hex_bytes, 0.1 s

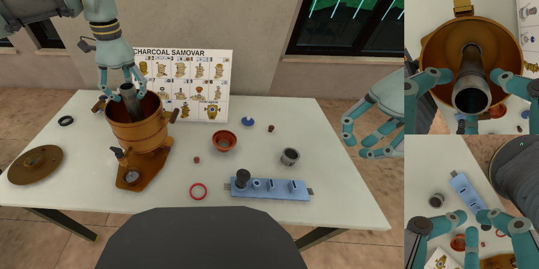R 302 263 215, 0 100 0, -92 0 -39, 15, tips 0 -16 146, 13 7 146, -13 8 146. L -210 300 439, 0 100 0, -20 0 98, 53, tips 0 35 147, 30 -17 146, -30 -17 147. Base. Camera 571, 0 74 67, 100 0 0

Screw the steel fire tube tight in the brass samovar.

800800800800800800E5D80080080080080080080080080080080080080880655BA09800800800800800800800800800800800800
